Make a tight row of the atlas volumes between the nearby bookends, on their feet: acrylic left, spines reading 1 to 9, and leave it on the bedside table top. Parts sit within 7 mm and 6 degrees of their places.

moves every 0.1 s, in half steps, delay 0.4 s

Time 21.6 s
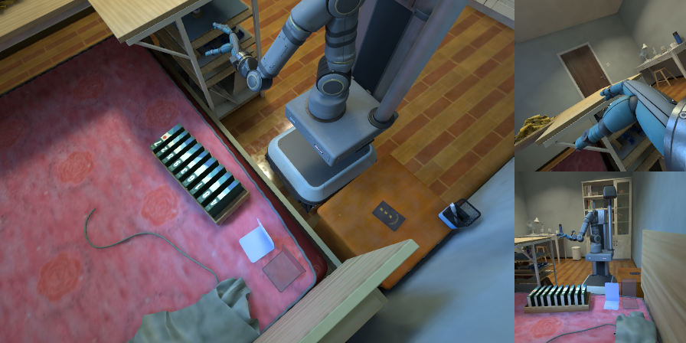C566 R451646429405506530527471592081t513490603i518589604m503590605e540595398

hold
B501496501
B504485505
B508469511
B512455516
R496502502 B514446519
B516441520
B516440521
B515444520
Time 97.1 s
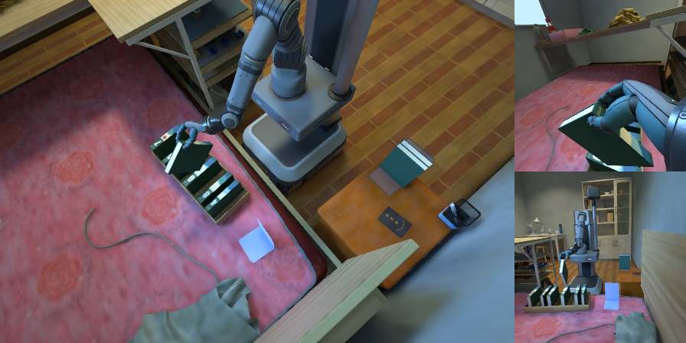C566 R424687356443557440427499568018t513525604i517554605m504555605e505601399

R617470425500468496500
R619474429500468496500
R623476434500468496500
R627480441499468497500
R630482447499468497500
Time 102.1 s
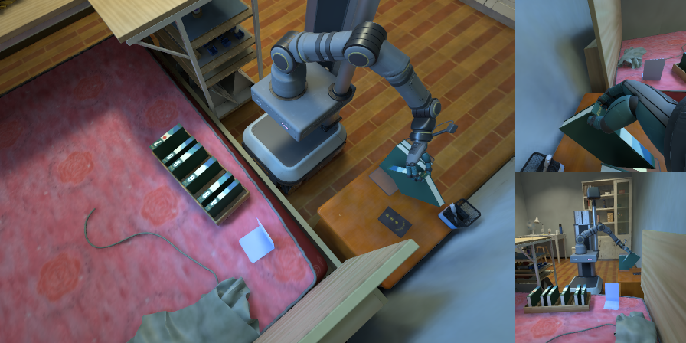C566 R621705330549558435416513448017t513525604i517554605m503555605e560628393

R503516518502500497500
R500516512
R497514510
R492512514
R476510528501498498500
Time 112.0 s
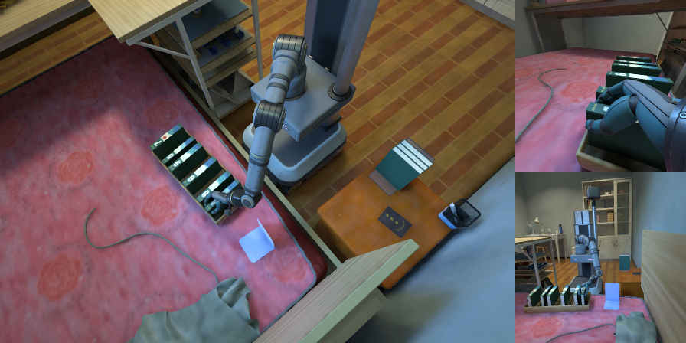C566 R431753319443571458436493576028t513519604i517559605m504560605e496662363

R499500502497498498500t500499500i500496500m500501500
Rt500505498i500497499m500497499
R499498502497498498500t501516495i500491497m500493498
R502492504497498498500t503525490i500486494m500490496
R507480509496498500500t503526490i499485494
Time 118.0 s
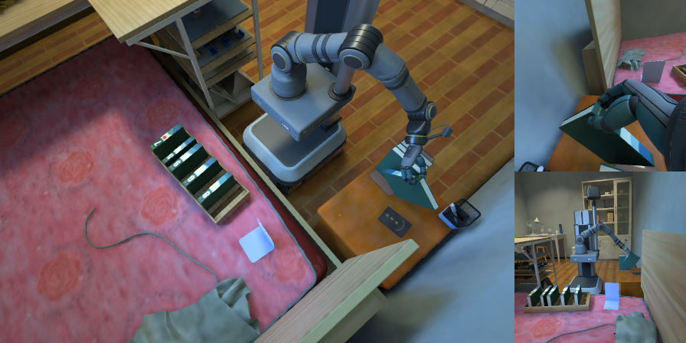C566 R616705326548559435416512448016t512525604i517553605m504554605e557627389

hold
R497494501
hold
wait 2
R500502507502500497500
R503508514503500495500
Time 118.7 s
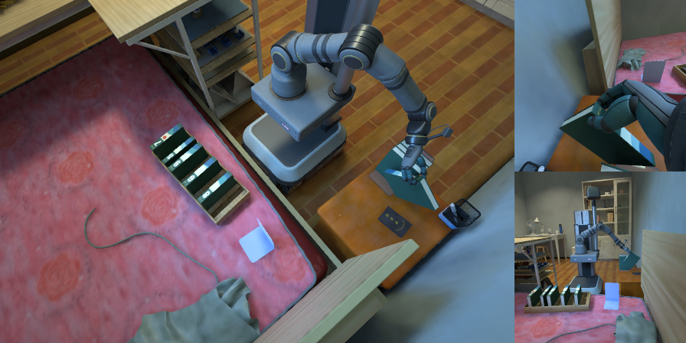C566 R616705326549559435416512448016t512525604i517553605m504554605e557627389

R506514522504500493500
R508518526504500493500
R509520524504500493500
R508520521e512508507
R505518515
R501516510
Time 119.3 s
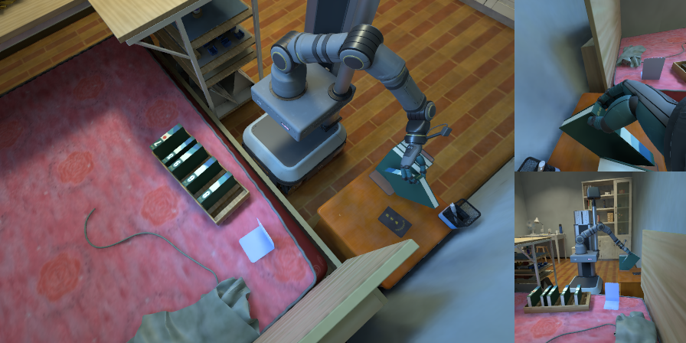C566 R617707329550558436416516448016t512525604i517553605m504554605e557627389

R495514509501500498500t507526489i500486495
R488512516
R474508531502498497500
R462506545
R455508555
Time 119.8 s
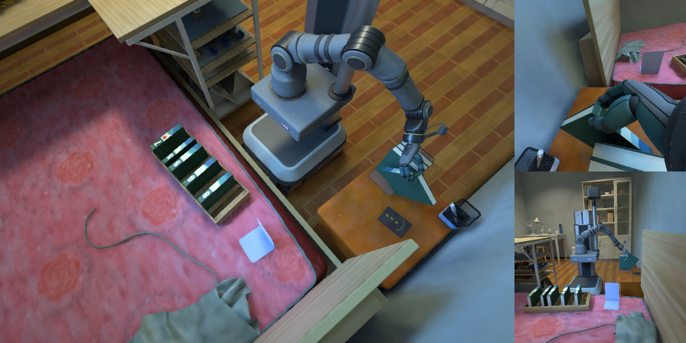C566 R618711332551558437416518448017t511525604i518553604m504554605e559629390

R453512558504498498500
R457516560
R457520560504498498500
R460526560502498497500
R461530558502496497500
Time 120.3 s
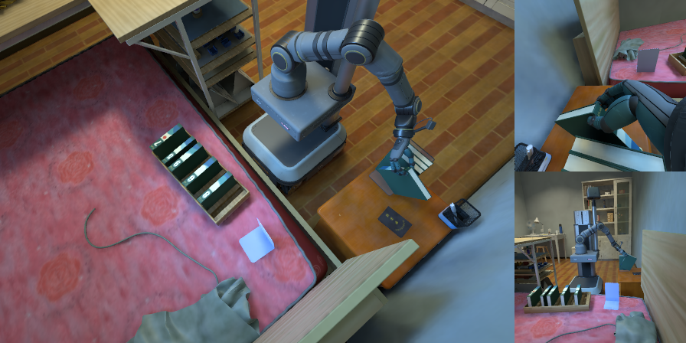C566 R612713340553558438417519447017t513525604i518553604m504555605e557624392

R465530551
R472528544503496499500
R482518526
hold
hold
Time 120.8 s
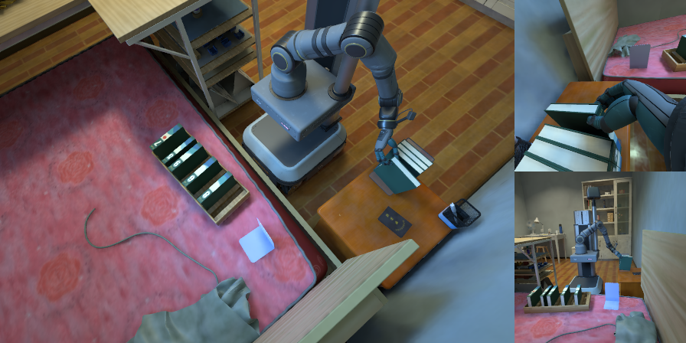C566 R603719353556557440419522446017t514525604i519553604m504555606e557622395

R499500502
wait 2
R496498500501496498500t502514496i499493498m500494498
R494500499501492498500t501500500i500499500m500499500
R489500498501490498500t500499500i500501500m500501500
R491498499499488497500t500499500i500502500m500502500
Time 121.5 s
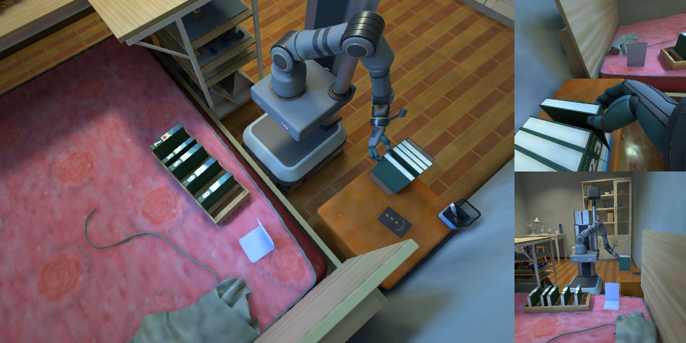C566 R601721356556558441419522445017t514525604i519553605m504555606e558623395

R490494501499478495500t500499500i500502500m500503500
R489490503498466492500t500498500i500502500m500503500
R489486503498456492500i500502500
R490486505498454492500i500501500
R495488509500460493500t500499500
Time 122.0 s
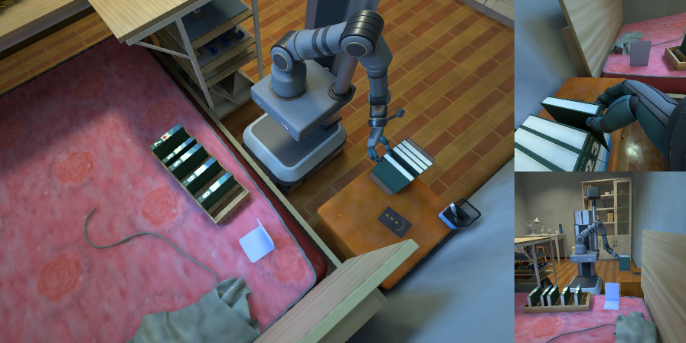C566 R600721356560557444423523440022t514522605i519555605m504557606e556621395

R500490512500468493500
R508494514500480496500i499500500
R513494517t499500500i499501500m499499499
R513486517
R506474517
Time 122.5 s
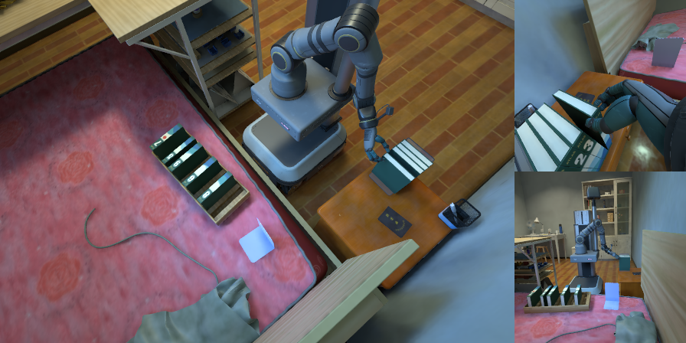C566 R599719358577553464445526421026t514520605i519557605m504559606e551616394

R492456514
R475442506501500503500
R457450486507502511500
R439468461514506520500
R423490438521508531500
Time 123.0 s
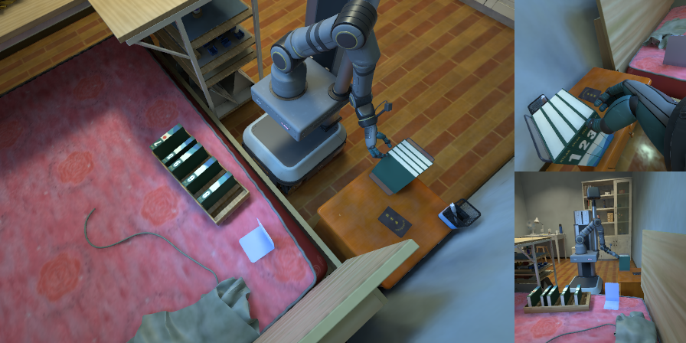C566 R602716361580552469450526417026t513520605i518558605m503558605e549613396

R411502426525510536500
R400510422526508539500
R394514425526508539500
R384514428525508540500
R381516431526510539500
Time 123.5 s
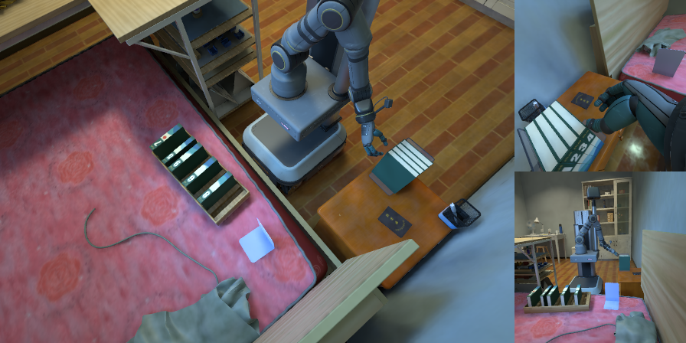C566 R591710355572563471445526421026t513520605i518558605m503558605e537604401

R377516436524510538500
R375516437522508537500
R374516438522508537500
R375518437522506534500
R376518435523506532500
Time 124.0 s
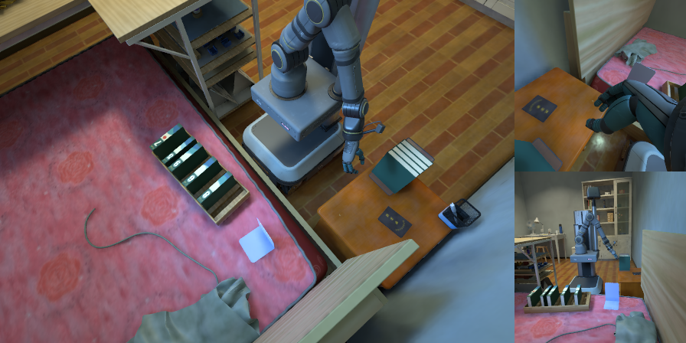C566 R567713340549585481432523430026t513520605i518558605m503558605e531603399

R377518433521506531500
R378516432519506530500
R380516428518506529500e477540444
R382516425515506525500
R382516420515506525500
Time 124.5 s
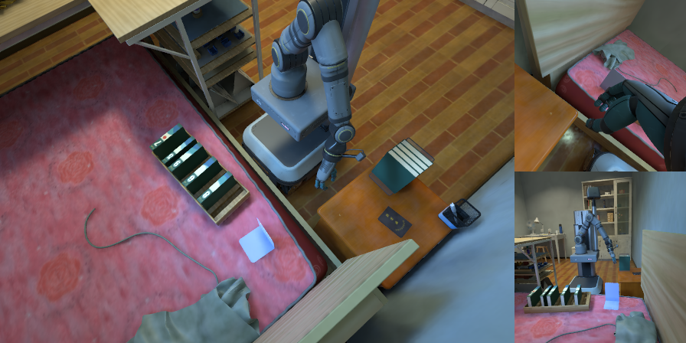C566 R541718327526596493424516437026t513520605i518558605m503558605e525607390

R384514417513506524500
R388514414513504522500
R389514413511504521500
R394516413510504518500
R409532427509504517500e478586452
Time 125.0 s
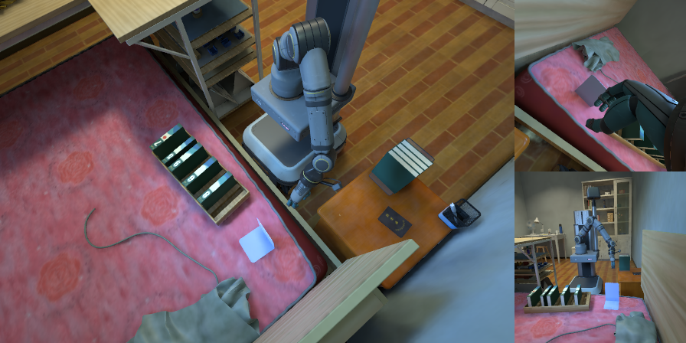C566 R515721311506600505419508442026t513520605i518558605m503558605e519616378

R431548444504502512500e488584458
R458558468502500508500
R479554488
R494538499
hold
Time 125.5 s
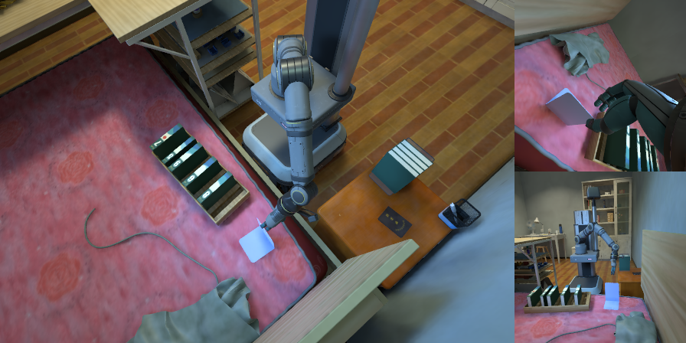C566 R493726294493599514416502445026t513520605i518558605m503558605e513633366

hold
hold
hold
hold
hold
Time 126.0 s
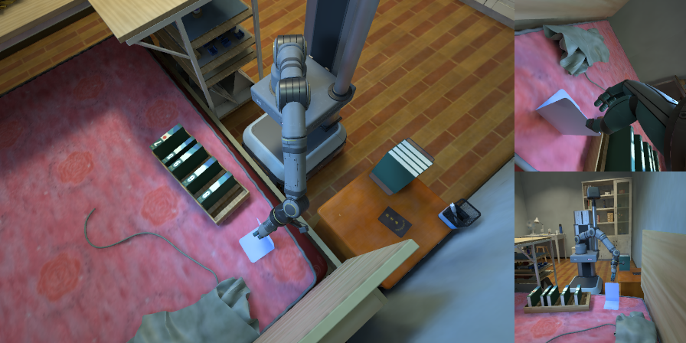C566 R489735292490598515416500445026t513520605i518558605m503558605e513640364

R500500500
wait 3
R498518503t500503500i500499500m500498500
R496538507t500504499m500499500
R494558510t501512497i500494499m500497499
R494564510t500501500i500500501m501500500
R495554509t500507498i500496499m500497499
R496540507t499495502i500501501m500500501
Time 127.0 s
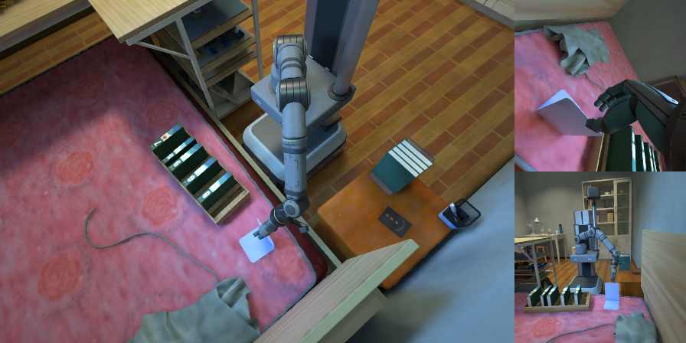C566 R490736292490598515416500445024t513521605i518558605m503557605e513641363

R497522505t500496501
hold
Rt500498500
hold
hold
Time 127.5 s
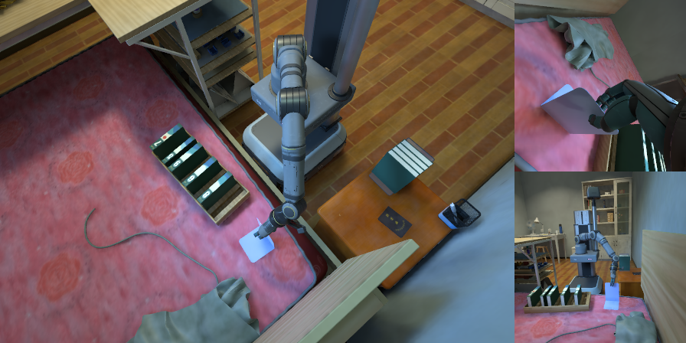C566 R489747294490598515416500445016t513526604i518555605m503556605e513648362

Rt500505500i500493500m500494500
hold
Ri500493499m500494499
Rt500504500i500493499m500494499
Rt500504500i500494500m500495500
Rt500504500i500495500m500496500
Rt500504500i500498500m500495500
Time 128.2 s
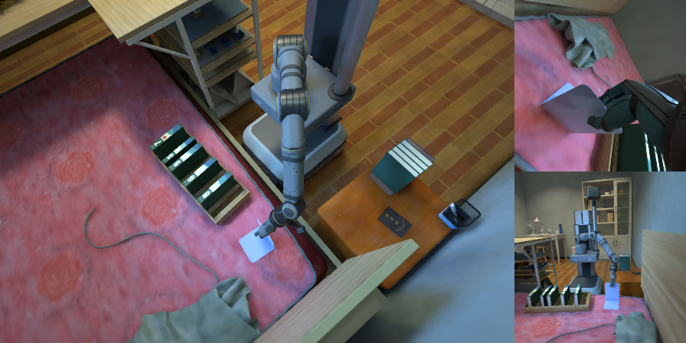C566 R489748294490598515416500445011t513527604i518550606m503551606e513648362

Rt500504500i500500499
Rt500504500m500497500
Rt500506498i499494498m500498499
R499500502t502519491i498486494m501494496
Rt504529483i498478489m501489493
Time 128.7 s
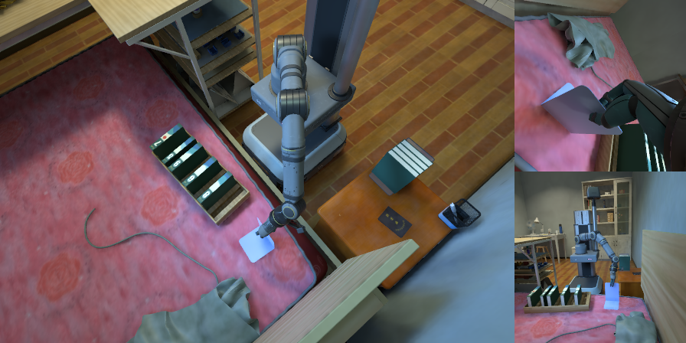C566 R488748294490598515416500445000t513532605i518544606m503544605e513648362

Rt505531481i499478488m501488493
hold
Ri499478488
Rt504530482
R500494500
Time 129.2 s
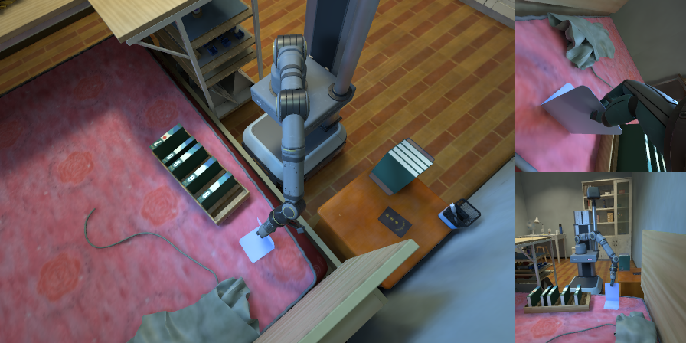C566 R488748294490598515416500445000t513535604i516542605m504543605e513648362

R500484500
R500462500
R499432502e502448513
R502404504e502428520
R509382508e503412530
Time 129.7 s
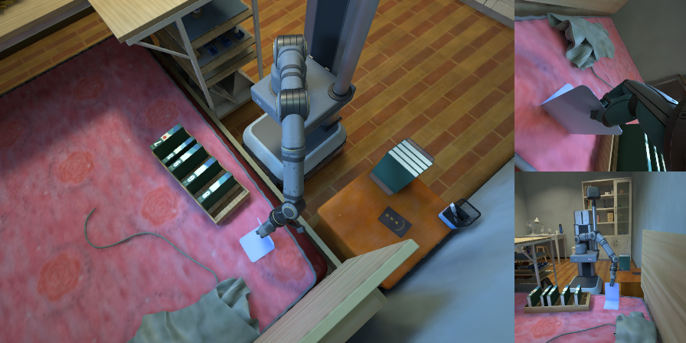C566 R489748294490598515416500445000t513535604i517542605m502542605e513648362

R514372511i498477487e502410536
R518370513
R518386513
R514410511
R509442508
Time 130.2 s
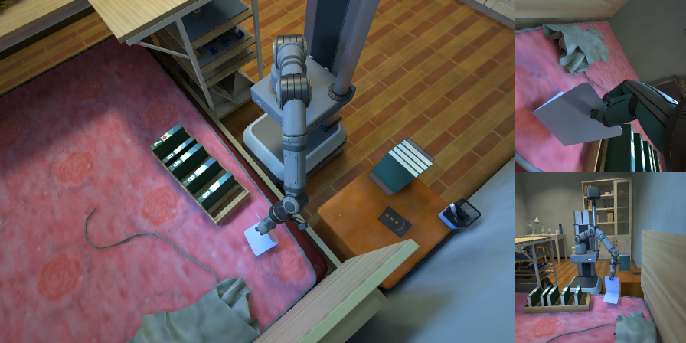C566 R490729295490599514416500445000t513535604i517542605m502542605e513633366

hold
hold
hold
hold
hold
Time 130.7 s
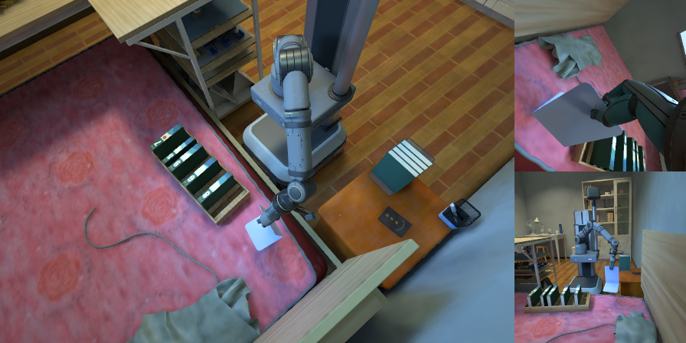C566 R493712297490599514416500445000t513535604i517542605m502542605e513623372

hold
R508494507500512496500
R520492514498526492500
R534490525497548486500
R546488532495564481500
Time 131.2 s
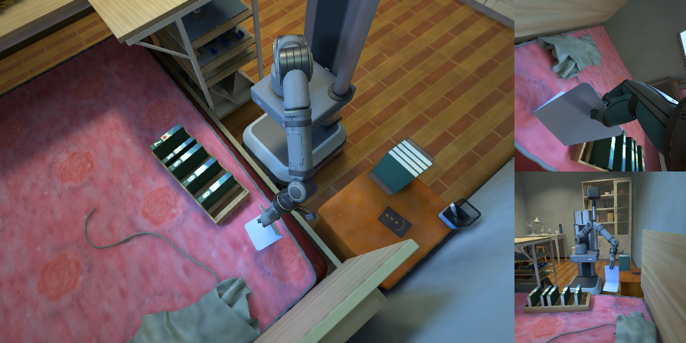C566 R493712297490598515416500445000t513535604i517542605m502542605e513623372

R554488539496576479500t503529483i498477486
R557486541496580476500e512500500
R559488542496580476500
R558486544496580476500e493494503
R558488544497580475500e473494502
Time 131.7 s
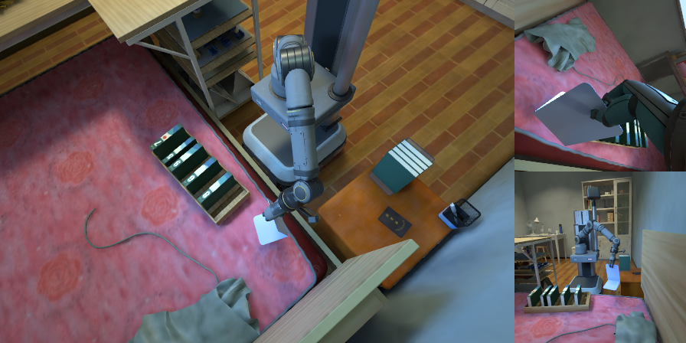C566 R500711301505599513403508476000t513535604i517542605m502542605e514623372

R556488543498580476500e458496503
R558488539500580477500e452500502
R560490536501580479500e451506501
R562492533504580481500e453514497
R564496529508580484500e455522494
